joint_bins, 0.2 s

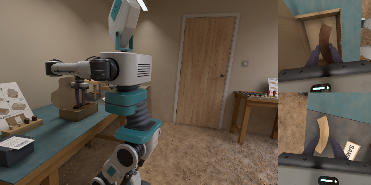R joints 67 70 -76 86 83 -82 -90, 458 -466 47, 0 -1 -100, 96 26 0, 54. L joints 87 5 -93 75 89 -86 -11, 477 -28 99, 0 0 -100, -99 -15 0, 39. Torso joints 310. Base. Camera -419 777 434, 43 -88 -20, -89 -45 5

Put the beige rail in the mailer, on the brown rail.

119 127 126 125 128 140 126 107 115 126 122 122 118 139 126 0 128 128 128 128
